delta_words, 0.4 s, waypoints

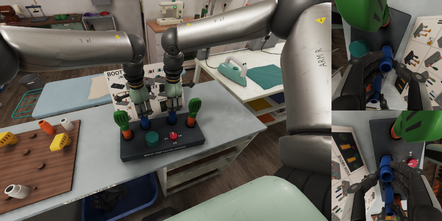R 31 450 451, 1 100 -3, 24 -3 -97, 25, tips 0 -22 145, 23 16 146, 0 21 147, -23 15 146. L -109 450 417, 2 100 -1, -43 2 90, 24, tips 0 20 145, 23 -15 145, 0 -22 147, -23 -15 145. Base. Camera 1479, 0 73 68, 100 0 0

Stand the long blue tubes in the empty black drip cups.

R right 1 down 11 away 1 tipaway 0 close 15t500505498i500499499m500493499r500500499 L left 1 down 11 tipaway 0 close 15t500494498i500501500m500508499r500500500 B500500500
